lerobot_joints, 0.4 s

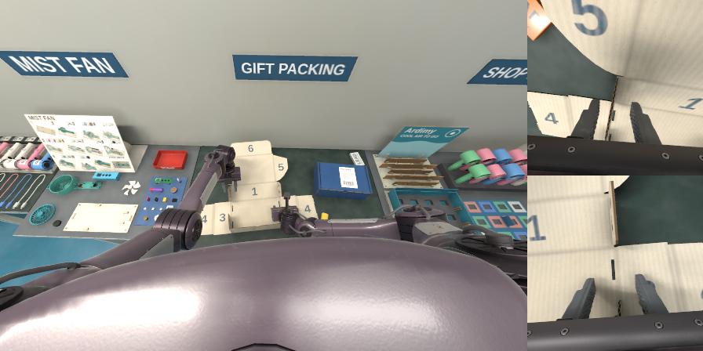R joints 25 37 -94 89 19 -51 77, 393 -119 831, 56 0 -83, 1 -100 0, 52. L joints 30 -6 -10 40 -13 -89 28, 500 117 863, -30 6 -95, 3 -100 -7, 40. Torso joints 944. Base. Head -6 60. Camera 121 -7 1638, 49 -5 -87, -10 -99 0
{"right_j1.pos": 24.7, "right_j2.pos": 36.9, "right_j3.pos": -93.7, "right_j4.pos": 89.3, "right_j5.pos": 19.5, "right_j6.pos": -51.1, "right_j7.pos": 77.4, "right_grip.pos": 47, "left_j1.pos": 30.5, "left_j2.pos": -6.0, "left_j3.pos": -10.0, "left_j4.pos": 40.0, "left_j5.pos": -13.3, "left_j6.pos": -88.9, "left_j7.pos": 27.5, "left_grip.pos": 36, "t1.pos": 944.3, "forward.pos": 0.0, "left.pos": 0.0, "turn_left.pos": 0.0, "pan.pos": -5.7, "tilt.pos": 60.2}

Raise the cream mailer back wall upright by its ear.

{"right_j1.pos": 24.8, "right_j2.pos": 36.6, "right_j3.pos": -94.7, "right_j4.pos": 88.5, "right_j5.pos": 21.1, "right_j6.pos": -50.7, "right_j7.pos": 76.9, "right_grip.pos": 47, "left_j1.pos": 30.6, "left_j2.pos": -6.1, "left_j3.pos": -10.0, "left_j4.pos": 40.0, "left_j5.pos": -13.3, "left_j6.pos": -88.9, "left_j7.pos": 27.5, "left_grip.pos": 0, "t1.pos": 944.0, "forward.pos": 0.1, "left.pos": 0.0, "turn_left.pos": 0.0, "pan.pos": -5.7, "tilt.pos": 60.2}
